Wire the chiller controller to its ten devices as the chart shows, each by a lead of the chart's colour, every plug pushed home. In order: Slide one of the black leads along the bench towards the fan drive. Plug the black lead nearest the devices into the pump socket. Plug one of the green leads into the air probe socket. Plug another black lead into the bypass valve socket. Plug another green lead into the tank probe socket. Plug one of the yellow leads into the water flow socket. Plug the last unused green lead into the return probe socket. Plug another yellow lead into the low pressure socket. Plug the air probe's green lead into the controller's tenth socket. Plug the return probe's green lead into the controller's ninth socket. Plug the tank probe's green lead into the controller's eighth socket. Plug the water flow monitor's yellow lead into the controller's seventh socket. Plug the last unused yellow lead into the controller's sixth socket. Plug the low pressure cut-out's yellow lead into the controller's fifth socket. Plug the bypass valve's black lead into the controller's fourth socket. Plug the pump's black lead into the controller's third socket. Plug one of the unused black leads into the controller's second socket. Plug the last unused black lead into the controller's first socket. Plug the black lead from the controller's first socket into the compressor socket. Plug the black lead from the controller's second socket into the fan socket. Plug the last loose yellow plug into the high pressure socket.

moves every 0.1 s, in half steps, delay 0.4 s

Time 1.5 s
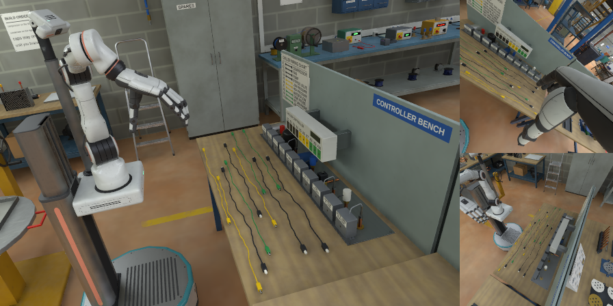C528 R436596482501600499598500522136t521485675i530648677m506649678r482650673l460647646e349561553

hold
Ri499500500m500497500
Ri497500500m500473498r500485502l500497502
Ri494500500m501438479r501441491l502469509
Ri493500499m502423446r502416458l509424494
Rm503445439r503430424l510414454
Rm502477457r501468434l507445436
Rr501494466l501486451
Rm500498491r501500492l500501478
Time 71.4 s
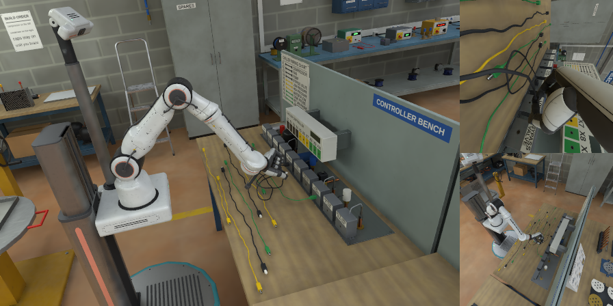C528 R550713571577562516480500598002t525551654i525583657m509564589r485561579l468560572e448586525

R540534457502498499500t501510496r500500501
R544536453i502489494
R541530459t501512495i502487493
R534520475499500498500t502514494i503486492
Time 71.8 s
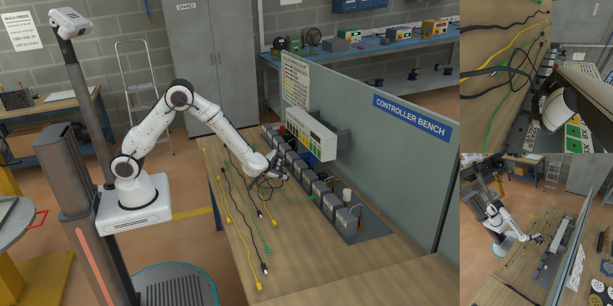C528 R553715568577562516480500598002t526551654i526583657m509564588r485562578l468560571e452590523

R528510489499500498500t502516493i504484491
R526504499t502518492i504482490
R521500500t501513495i501485492r500500499
R514498501t501508497i499489494m500500499l501500499
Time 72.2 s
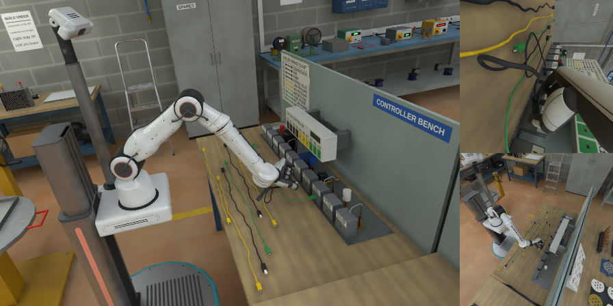C528 R562723559577561517479500598002t525551654i525583657m509564588r486562579l468560572e459599519

R507498502t501507497i500490494
R505496503t501509496i502489494m499500500l501500500
R504498502t501508497i502490495m500500501
R504498499
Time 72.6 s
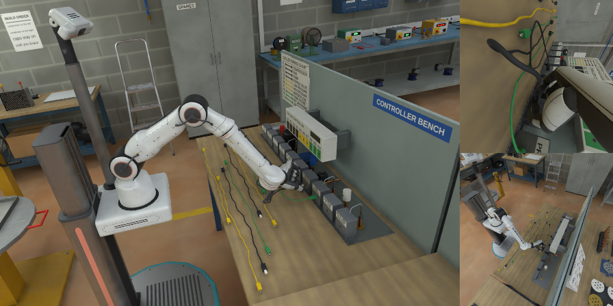C528 R568724559577561517478500598001t525551654i526583657m509564588r486562579l468560572e461602519

R503498500
R503498500
R503498500
hold
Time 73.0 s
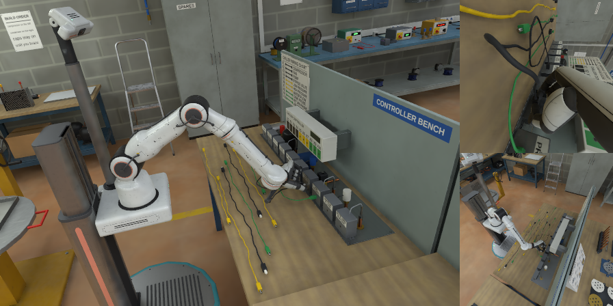C528 R569724559577561517478500598002t525550655i525583657m509564588r486562579l469560572e461603519

hold
hold
hold
hold
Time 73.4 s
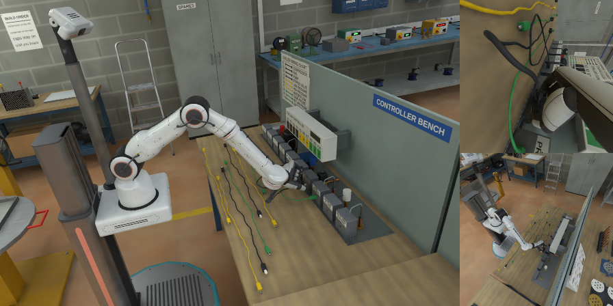C528 R570724559577561517478500598002t525550655i526583657m509564589r486562579l469560572e462604519

R499498498
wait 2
R503498497
R507498499
R510498499t501510496i502489494
R511500501t501512495i502487493
R514500501t501514494i503485492
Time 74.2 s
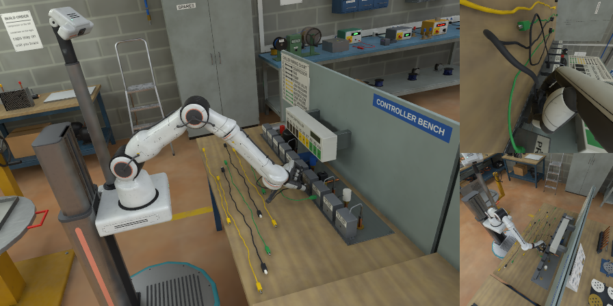C528 R570724559577561517478500598002t525550655i526583657m509564589r486562579l469560572e462604519

R514498501t501516493i503484491
R517498501t502518492i504482490
R517498501t502519491i504480489
Rt501519491
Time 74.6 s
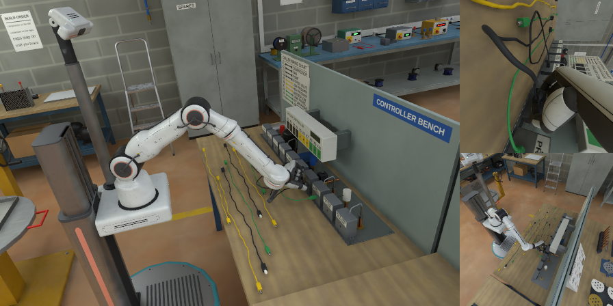C528 R572724560577561517478500598002t525551654i525583656m509564589r486562579l469560572e462605519

R508500501t501519492
hold
hold
R504500499
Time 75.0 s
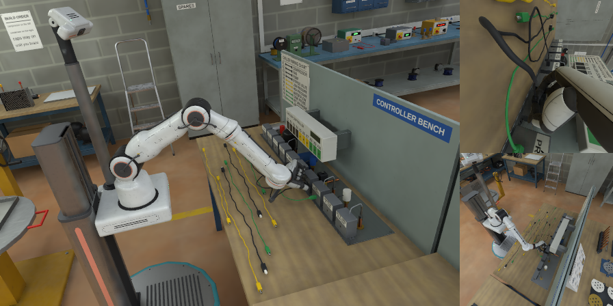C528 R573724560577561517478500598001t526551653i530583656m509564589r486562579l469560572e463606519

R500500497t500514495i499483491
Rt500505498i499494497
R500496500t501499500i501500500
R497488497i502501500
R492480497
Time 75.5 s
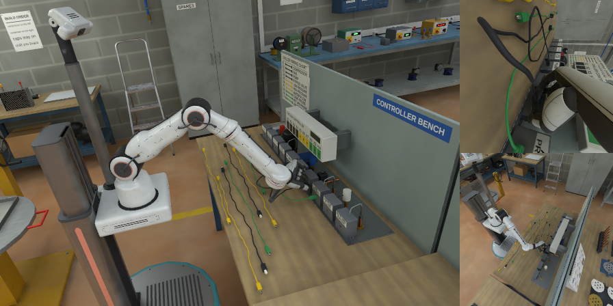C528 R573724560577561517479500598001t526552654i529584657m509564589r486562579l469560572e463605519

R482468495503502500500t500500499
R476464494506508500500i501498499
R473468494508516501500m500500501r500500501l500500501
R473474497513522499500t499497501i498502500m500499507r500499502l500499502
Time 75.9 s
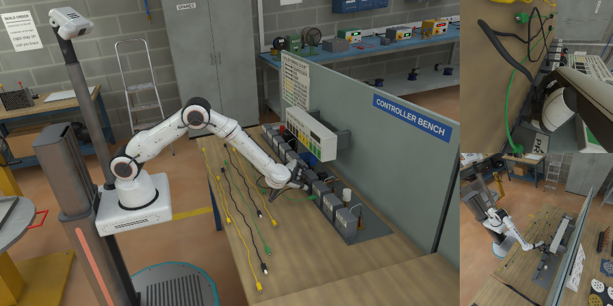C528 R573722560577561517479500598004t526550654i529586657m509564589r486562579l469560572e462604519

R472476498516528500500t498494501i496505500m500499508r500497508l500498506
R470476497514532498500m499500508r500495508l502497509
R469476495511534498500i497503500m499500508r500498509l501498505
R468476494510536499500m500499507l502497505
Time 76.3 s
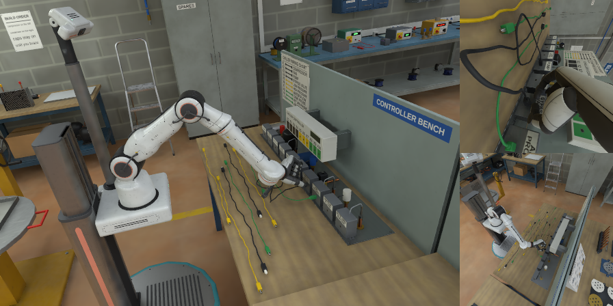C528 R568716558579560512489493599003t526550653i530585657m509564591r486561580l468560572e456596519

R468476496507536499500i499500500m500498506r500501505l501498504
R466476498506538498500m500500502r500500503
R465480499503536497500m500500502r500500502
R464482502499536498500r500499501l500501501
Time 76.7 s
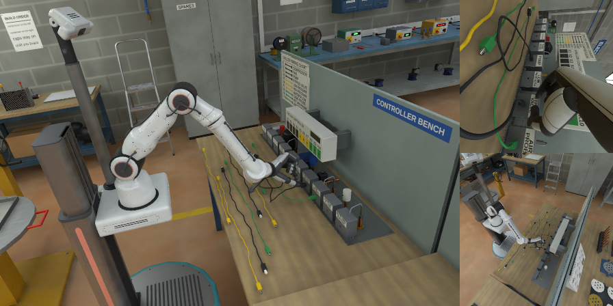C528 R562711556581559498515483597011t524544654i525590657m509563602r486558590l469556580e450588523

R466484503497534500500
R466488506498532501500
R466492506498532501500
R465494509497532503500
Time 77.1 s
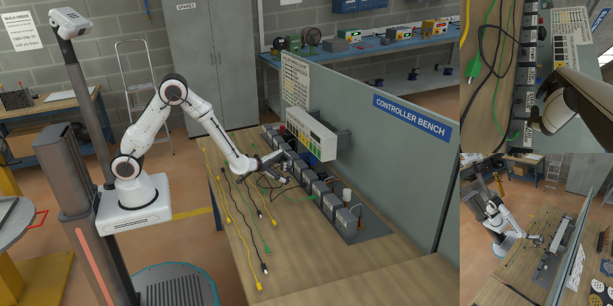C528 R554706555578559478540480589011t524544654i525590657m509562605r486557593l470555584e442581530

R464496513497530505500
R465500515498530507500
R465504515499530508500
R465504517501530510500
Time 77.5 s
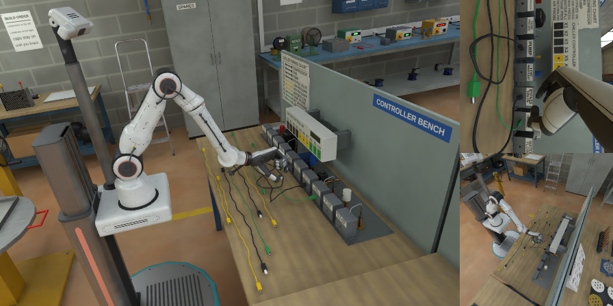C528 R547705556569561461561481577010t524544654i525590657m509562605r486557594l470555584e436578537

R465504517502532511500
R466504516505532512500
R468504518508532515500
R469504516510532515500
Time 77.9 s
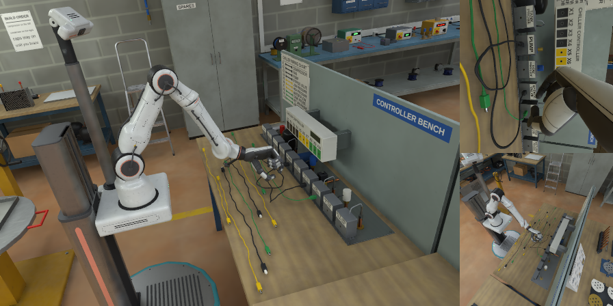C528 R538706558555565447577485562010t524544654i525590657m509562605r486557594l470555584e431577544

R471502515512532516500
R474502512513530515500
R478502511512526514500
R482502507511520512500
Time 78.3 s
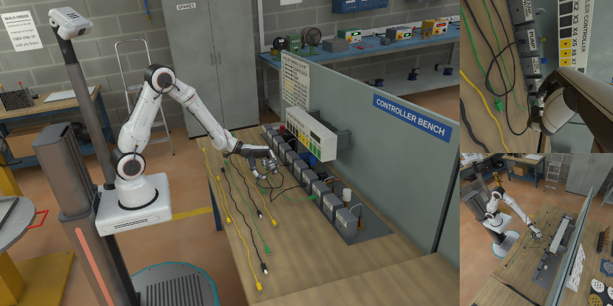C528 R530708561534573441591491540010t524544654i525590657m509562605r486557594l470555584e428576549

R488500505509514508500
R493498501507510505500
hold
hold
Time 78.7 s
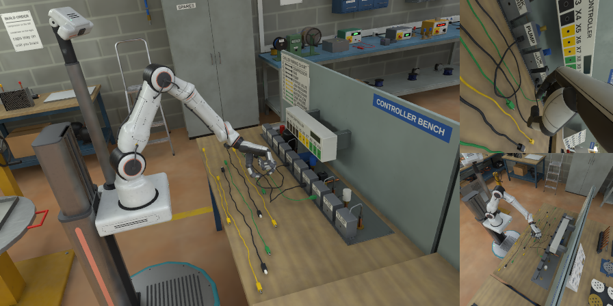C528 R523710564515581443598498522010t524544654i525590657m509562605r486557594l470555584e427576550

hold
hold
hold
R497498497
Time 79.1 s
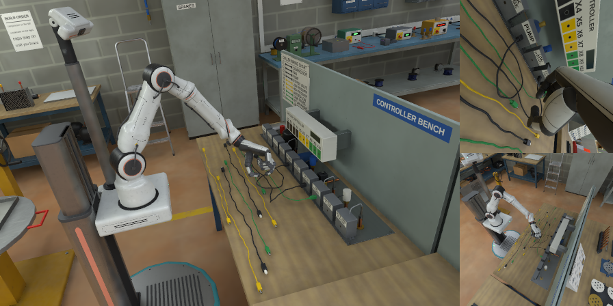C528 R522710564510583445598499517010t524544654i525590657m509562605r486557594l470555584e427576550

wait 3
R499504496497500500500t500501500i500499499
R499512496492500499500t501505499i501494498m500500498r500501498l501500498
R499524496485500498500t500501500i500499499m500500501r500501500l501500500
R499532496478498496500t501505498i501495498m500500498r500500498l500500498
R499540496472498495500t499499501i499501501m500500501r500500501l500500501
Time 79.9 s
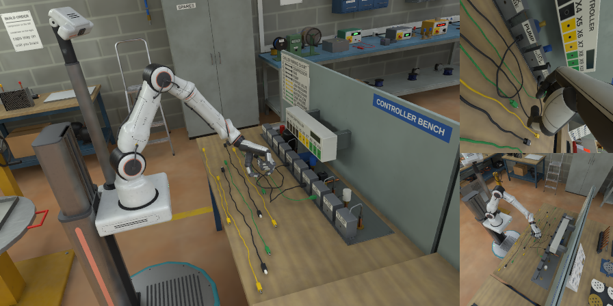C528 R522710564510583445598499517010t524544654i525590656m509562605r486557594l470555584e427577550

R499544496471498494500t500501500i500497500m500500499r499500500l501500500
R499544496476498494500t500505498i500494498m500500496r500501497l501501497
R499538496483498496500t500499501i500501501m500500501r500500501l500500501
R497532497490500498500
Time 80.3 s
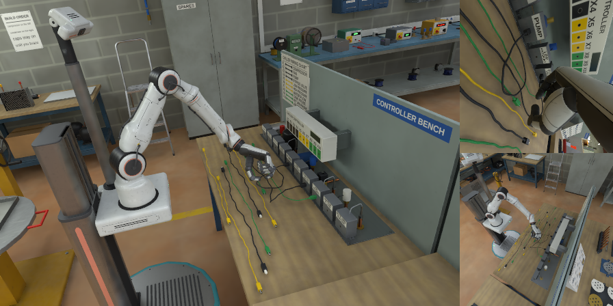C528 R523717562512573433598500518004t525548653i526586655m509562604r486557592l470556583e433584558

R497530497
R497526497
R499522496500498500500
R499512498
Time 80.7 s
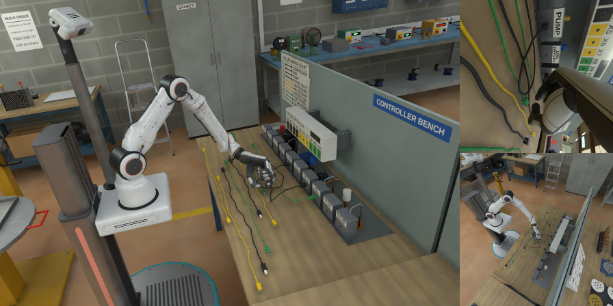C528 R523725561514563423598500518004t525548654i525586656m509562604r486557593l470556584e438593566

R499502498500500500500
hold
hold
hold
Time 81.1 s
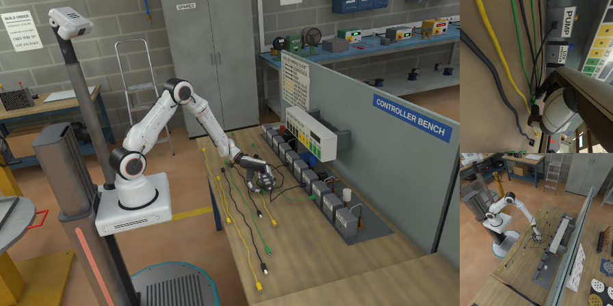C528 R522730561514562423598500519006t524547655i525587657m509562605r486557594l470555585e440597567

R499500498
R499502498
R499502498
R499502498t500503500i500497500
Rt500505500i500495500
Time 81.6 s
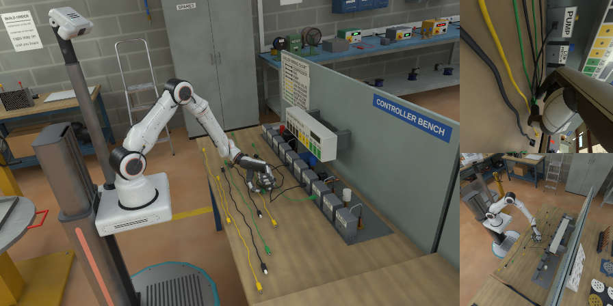C528 R522730561514562423598500518006t524547655i525587657m509562605r486557594l470555585e440597568

hold
Rt500504500i501494500
Rt500498500i500499499
Rt501506497i502492496m500500498r500500498l501500498
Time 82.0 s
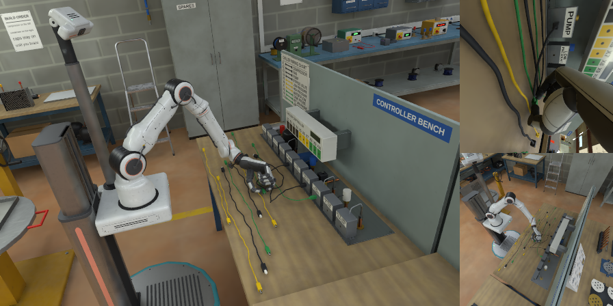C528 R523731562515562423598500518003t524549655i525586657m509562605r486557594l470555585e440597568

R499502496t502514492i503484491m500500495r500500496l501500496
Rt502520490i504479489r500500496
R497502497m500500495r500500496l501501496
Rt502518491m500500496r500500496l501501496
